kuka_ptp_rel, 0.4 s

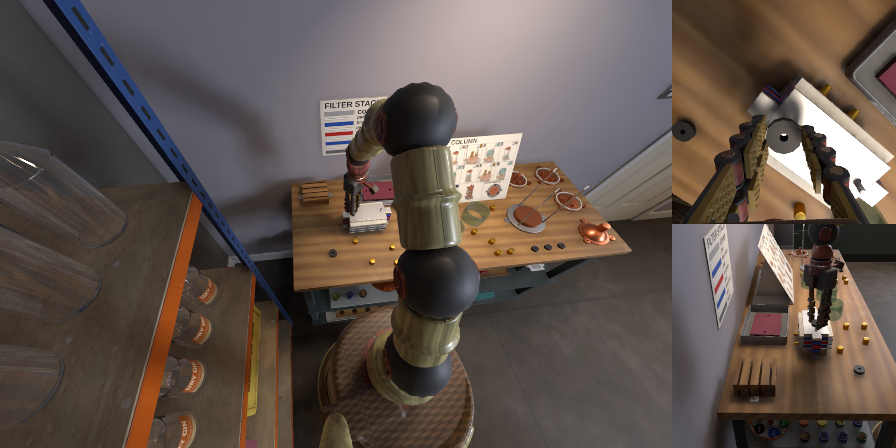R joints 11 23 23 95 0 39 -40, 595 -108 137, -1 0 -100, 49 -87 0, 33. Torso joints 268. Base. Camera 45 166 927, 52 -19 -83, -34 -94 0

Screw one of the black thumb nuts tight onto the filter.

PTP_REL {A1 -0.04, A2 0.64, A3 0.37, A4 -0.23, A5 0.00, A6 -0.78, A7 0.04}
GRIP(25.8)
